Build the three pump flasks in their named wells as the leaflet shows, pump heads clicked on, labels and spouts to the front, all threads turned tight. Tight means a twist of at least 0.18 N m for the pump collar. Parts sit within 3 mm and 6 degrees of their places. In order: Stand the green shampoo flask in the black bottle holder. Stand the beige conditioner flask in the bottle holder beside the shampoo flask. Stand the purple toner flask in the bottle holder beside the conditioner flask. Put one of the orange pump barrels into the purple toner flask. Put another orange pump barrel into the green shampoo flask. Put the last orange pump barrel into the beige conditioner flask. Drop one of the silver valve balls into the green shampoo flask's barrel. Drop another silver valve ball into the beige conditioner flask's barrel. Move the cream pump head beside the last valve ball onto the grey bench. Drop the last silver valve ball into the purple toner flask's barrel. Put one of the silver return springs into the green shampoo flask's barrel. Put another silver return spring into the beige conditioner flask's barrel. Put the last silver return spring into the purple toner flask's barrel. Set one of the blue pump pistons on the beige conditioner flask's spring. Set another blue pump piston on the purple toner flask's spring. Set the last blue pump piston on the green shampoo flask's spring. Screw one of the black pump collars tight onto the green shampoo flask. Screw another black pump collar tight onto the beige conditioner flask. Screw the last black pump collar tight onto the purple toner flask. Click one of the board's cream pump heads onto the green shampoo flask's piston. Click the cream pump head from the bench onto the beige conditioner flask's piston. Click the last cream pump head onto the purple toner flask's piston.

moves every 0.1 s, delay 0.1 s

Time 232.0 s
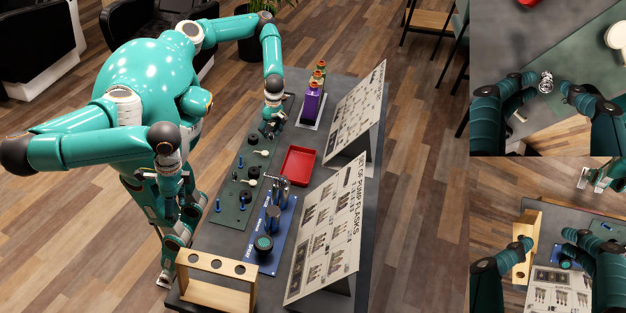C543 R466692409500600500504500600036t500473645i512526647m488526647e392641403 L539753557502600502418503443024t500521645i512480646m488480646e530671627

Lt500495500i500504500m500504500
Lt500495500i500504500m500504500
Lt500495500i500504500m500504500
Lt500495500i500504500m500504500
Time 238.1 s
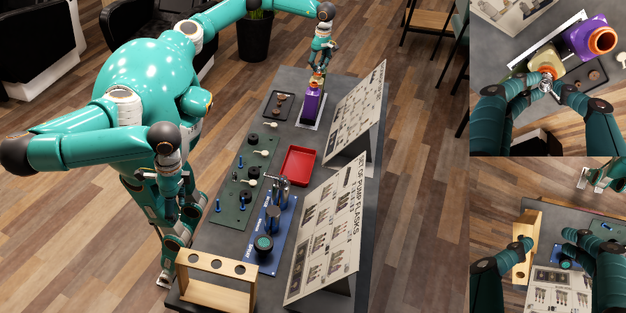C543 R466692409500600500504500600036t500473645i512526647m488526647e392641403 L588711612502600502418503443009t500513645i512485646m488489646e518652641

L500504500
L500502500
L500500500
hold
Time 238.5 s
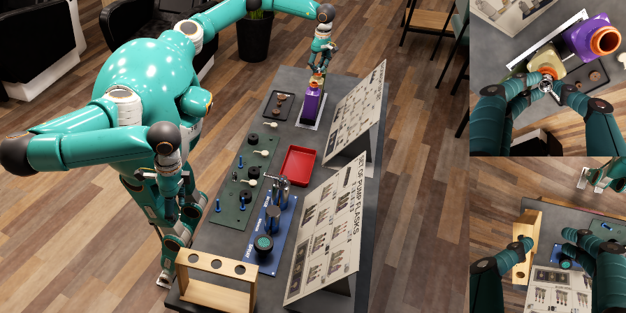C543 R466692409500600500504500600036t500473645i512526647m488526647e392641403 L588712612502600502418503443009t500514645i512485646m488489646e518652641

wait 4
Lt500497499i500503499m500501500
Lt500499500i500501500m500501500
Lt500501500i500499500m500499500
L500500500t500503500i500497500m500497500
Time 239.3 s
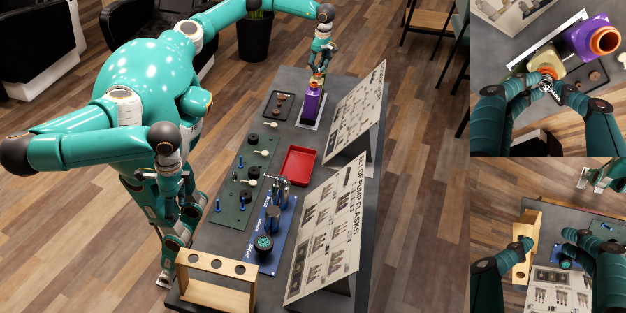C543 R466692409500600500504500600036t500473645i512526647m488526647e392641403 L588712612502600502418503443011t500515646i512484646m488489646e518652641

Lt500504500i500496500m500496500
Lt500507500i500494500m500492500
Lt500507500m500492500
Li500498500
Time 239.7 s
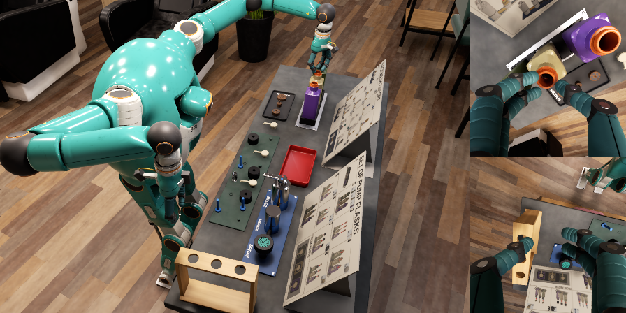C543 R467692409500600500504500600036t500473645i512526647m488526647e392641403 L588712612502600502418503443021t500520646i512479646m488483646e518652641

hold
hold
L500496499m500499500
L499488498
L496483495
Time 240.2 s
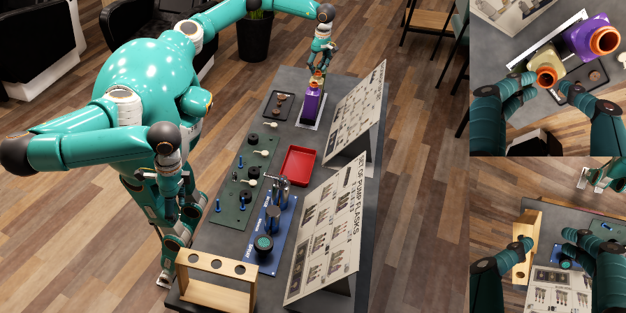C543 R467692409500600500504500600036t500473645i512526647m488526647e392641403 L588710612502600502418503443028t500523646i512478646m488478646e518652641

L490485487
L483490478500499500500
L476497469500498500500
L471504463500498501500
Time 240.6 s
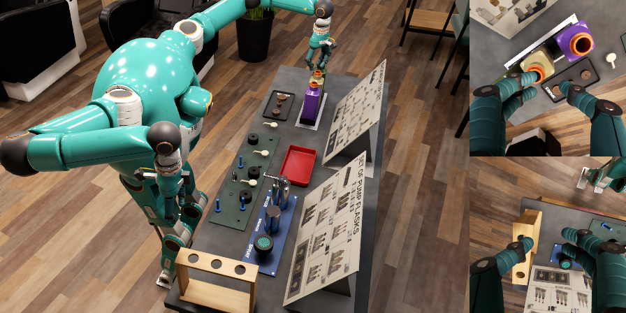C543 R466692409500600500504500600036t500473645i512526647m488526647e392641403 L582705605503600503419504442028t500523646i512478646m488478646e516649642

L469509460500497501500
L469511460499497500500
L469512460499497500500
L469513460499497501500e508500491
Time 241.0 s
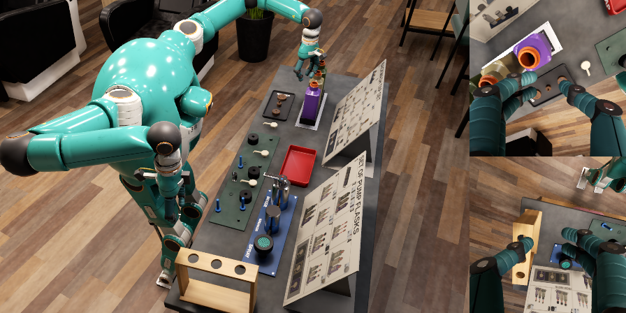C543 R467692409500600500504500600036t500473645i512526647m488526647e392641403 L569709587503600503421504438028t500523646i512478646m488478646e517650641

L469514460500497501500
L469513460
L469514460499498501500
L469513460499497500500
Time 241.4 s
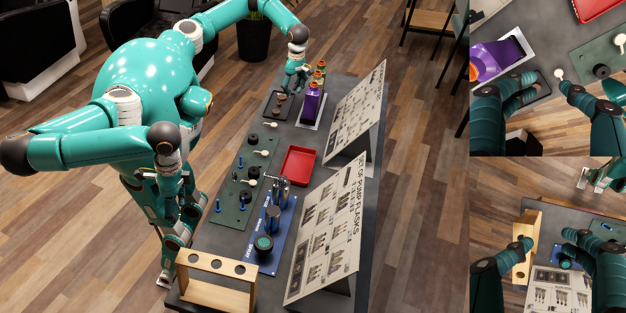C543 R466692409500600500504500600036t500473645i512526647m488526647e392641403 L555715569502600503424504436028t500523646i512478646m488478646e523652634

L469513460500497500500
L469513460500497501500
L469513460499497501500e519506468
L469513460499497500500e518505465
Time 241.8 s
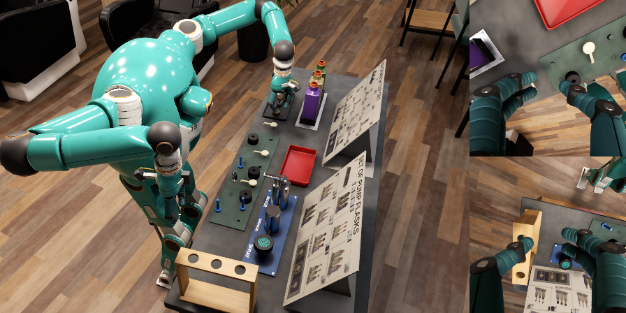C543 R467692409500600500504500600036t500473645i512526647m488526647e392641403 L541721551502600503427503432028t500523646i512478646m488478646e532655622

L469513461500497500500
L469512460500497500500
L469513460500497500500
L469513461499497500500
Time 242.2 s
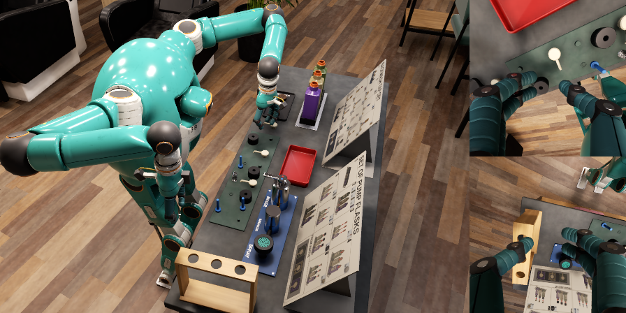C543 R466692409500600500504500600036t500473645i512526647m488526647e392641403 L528726533502600503430504429028t500523646i512478646m488478646e539660602

L470513461499498500500
L469513460500498500500
L469514460500497500500
L470515462499497500500e495510452
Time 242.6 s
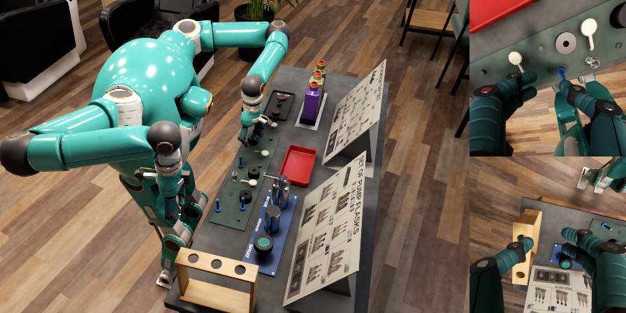C543 R467692409500600500504500600036t500473645i512526647m488526647e392641403 L514732515502600503433504426028t500523646i512478646m488478646e541666579

L473515466499497500500
L478514472
L486514482
L493511490499499500500
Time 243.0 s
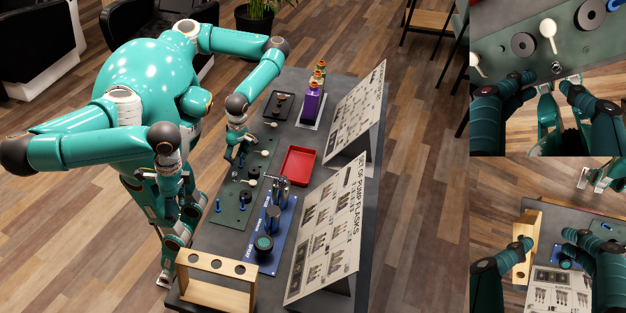C543 R466692409500600500504500600036t500473645i512526647m488526647e392641403 L504738502502600503435504424028t500523646i512478646m488478646e538669566

L497506496
hold
hold
L501507501
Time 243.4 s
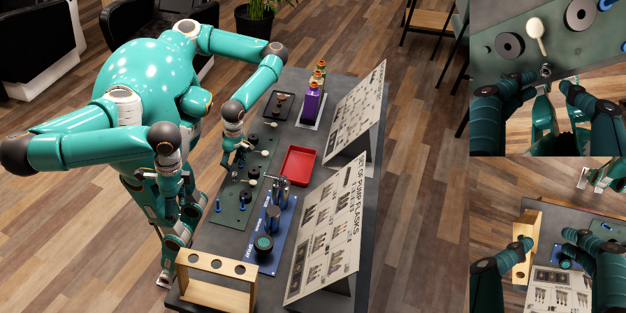C543 R466692409500600500504500600036t500473645i512526647m488526647e392641403 L502741500502600502436503423028t500523646i512478646m488478646e537671563

L501515502
L501521501
L501523501
L500519501
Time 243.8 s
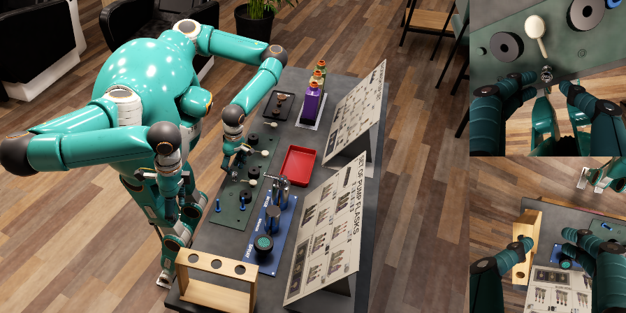C543 R467692409500600500504500600036t500473645i512526647m488526647e392641403 L503748500502600502436503423028t500523646i512478646m488478646e537676563

L500514500
hold
L500502500
hold
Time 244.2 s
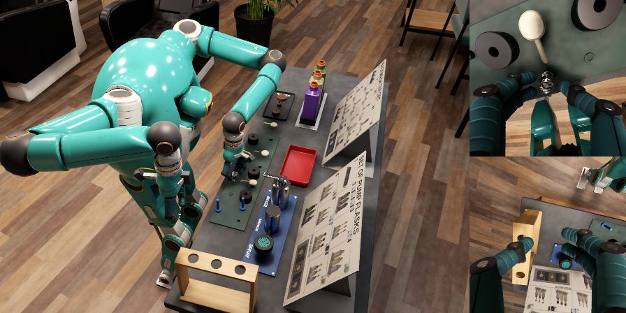C543 R466692409500600500504500600036t500473645i512526647m488526647e392641403 L503753500502600502436503423028t500523646i512478646m488478646e537678563

hold
Lt500494500i500505500m500504500
L499500500
Lt500494500m500504500
Lt500494500i500505500m500504500
Lt500494500i500505500m500504500
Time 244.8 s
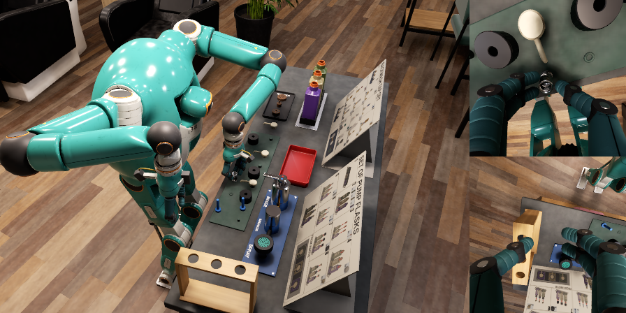C543 R466692409500600500504500600036t500473645i512526647m488526647e392641403 L503753500502600502436503423018t500517646i512483646m488482646e537679563

Lt500494500i500505500m500504500
Lt500499499i500501500m500505500
Lt500498499m500501500
Lt500494498i500504499m500502499
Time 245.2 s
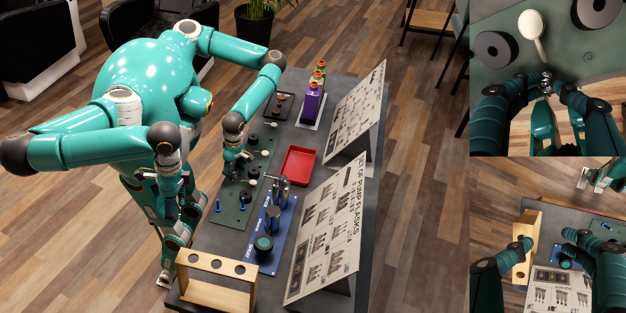C543 R466692409500600500504500600036t500473645i512526647m488526647e392641403 L503753500502600502436503423012t500514646i512485647m488486647e537679563

Lt500492497i500506498m500502498
Lt500494498i500505498m500503499
hold
hold
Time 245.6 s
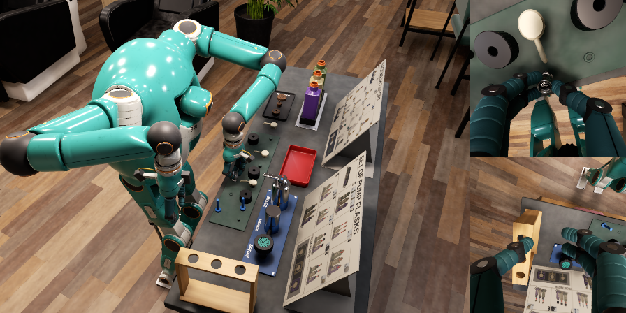C543 R467692409500600500504500600036t500473645i512526647m488526647e392641403 L503753500502600502436503423010t500513646i512485647m488485646e537679563

Li500506498
hold
hold
L501489500t500494498
L502479502m500504499
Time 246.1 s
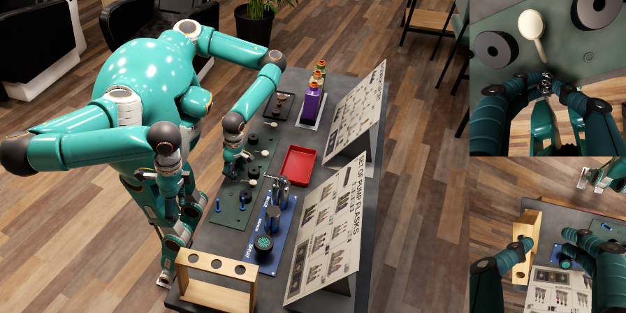C543 R467692409500600500504500600036t500473645i512526647m488526647e392641403 L503753500502600502436503423010t500513646i512485647m488485647e537678563

L507473507
L513471515
L521473524
L527478530
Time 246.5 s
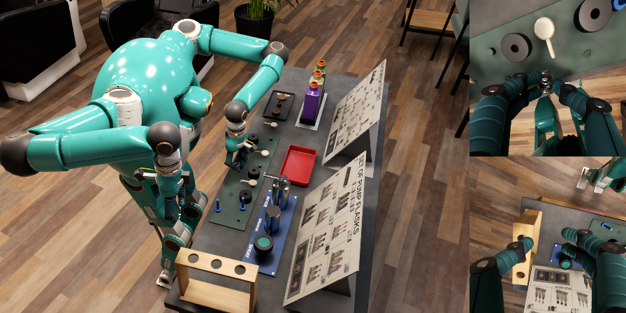C543 R466692409500600500504500600036t500473645i512526647m488526647e392641403 L507741505502600502436503423010t500513646i512485647m488486647e540669572

L530481535
L531482536
L531483536
L531483536
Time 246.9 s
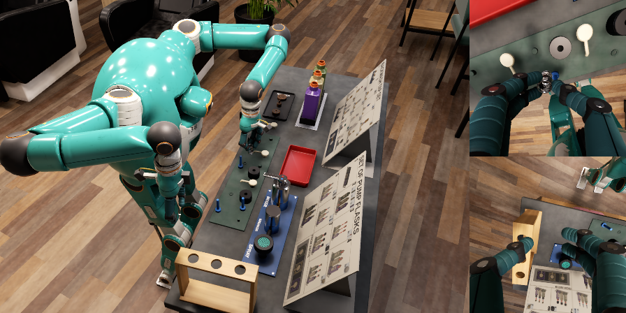C543 R467692409500600500504500600036t500473645i512526647m488526647e392641403 L520732521502600502436503423010t500513646i512485647m488486647e541663593

L531483536
L531482536
L532482536e488484539
L532483536
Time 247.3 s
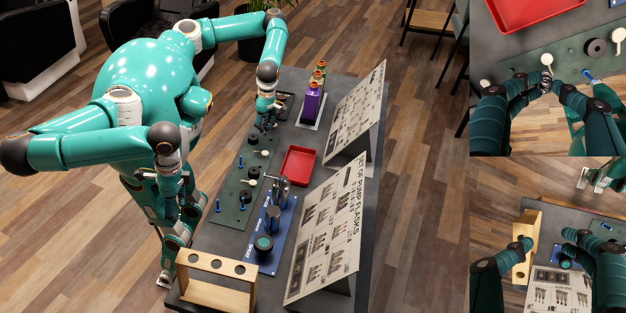C543 R467692409500600500504500600036t500473645i512526647m488526647e392641403 L534724537502600502436503423010t500513646i512485647m488486647e536657612

L532482536
L531482537
L531483537
L532483536
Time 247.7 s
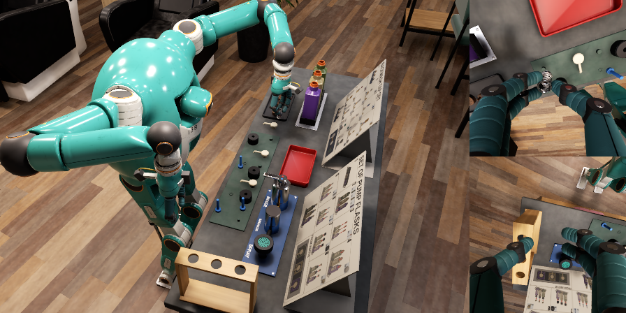C543 R466692409500600500504500600036t500473645i512526647m488526647e392641403 L548716554502600502436503423010t500513646i512485647m488486647e529652626

L532482536
L531482536
L531483536e488492513
L532483536e490492510
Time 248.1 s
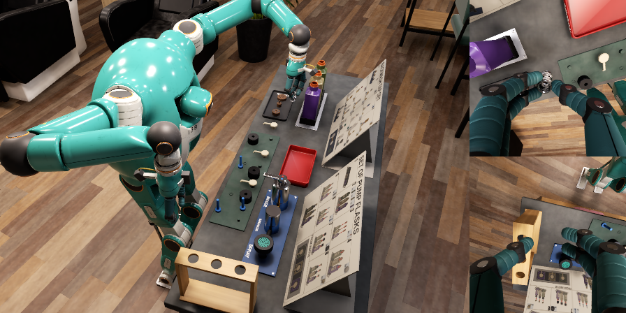C543 R467692409500600500504500600036t500473645i512526647m488526647e392641403 L560709568502600502436502423010t500513646i512485647m488486647e524650633

L532482536
L530485535
L527486531
L522491526
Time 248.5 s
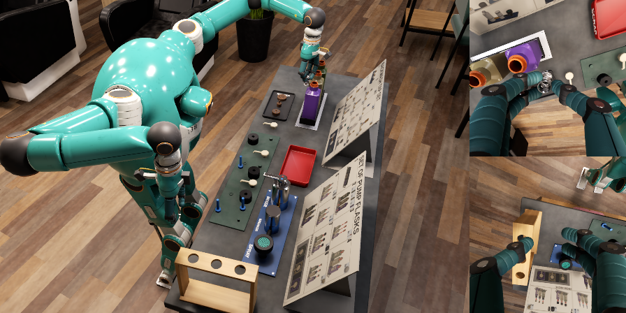C543 R467692409500600500504500600036t500473645i512526647m488526647e392641403 L575701586501600502436502423010t500513646i512485647m488486647e520648637

L514499517
L508506509
L504506504
hold
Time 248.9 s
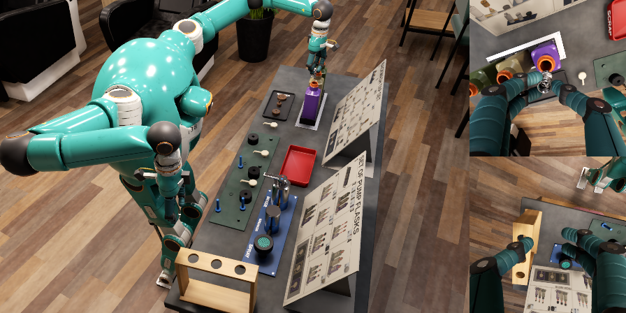C543 R466692409500600500504500600036t500473645i512526647m488526647e392641403 L580701592502600502436502423010t500513646i512485647m488486647e520649637

hold
hold
L502504495505500500500
L505507490510500501500
L504506492
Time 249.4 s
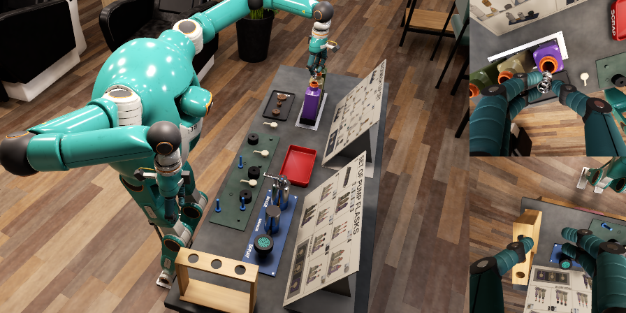C543 R466692409500600500504500600036t500473645i512526647m488526647e392641403 L581702591501600507436506424010t500513646i512485647m488486647e524649633

L501502497502500500500
hold
hold
L500503502498500500500
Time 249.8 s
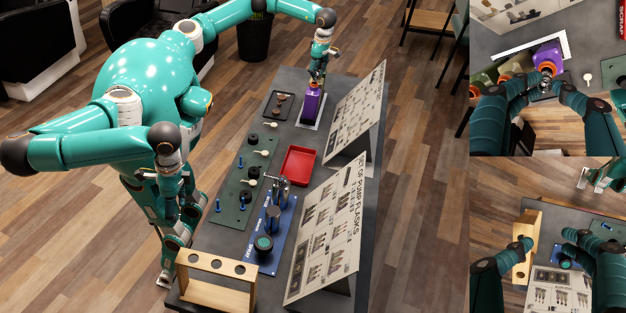C543 R466692409500600500504500600036t500473645i512526647m488526647e392641403 L582703590501599511436509424010t500513646i512485647m488486647e524650632

L500506502496500501500
L500505502
hold
Lt500495498m500504498
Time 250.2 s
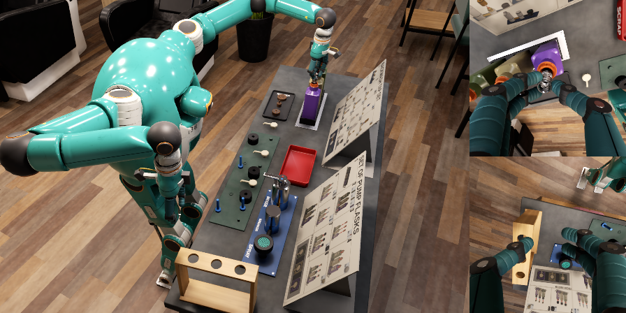C543 R467692409500600500504500600036t500473645i512526647m488526647e392641403 L582705591500600507436506424010t500513646i512485647m488486647e524650633

hold
hold
L500502500
L500504500
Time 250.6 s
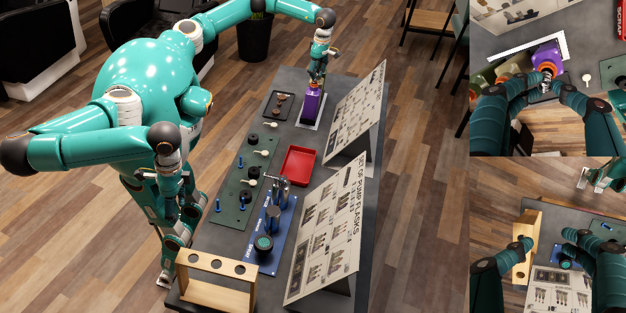C543 R466692409500600500504500600036t500473645i512526647m488526647e392641403 L582705591500600508436506424010t500513646i512485647m488486646e524650633

L500505500
L500505500
L500505500
L500499500
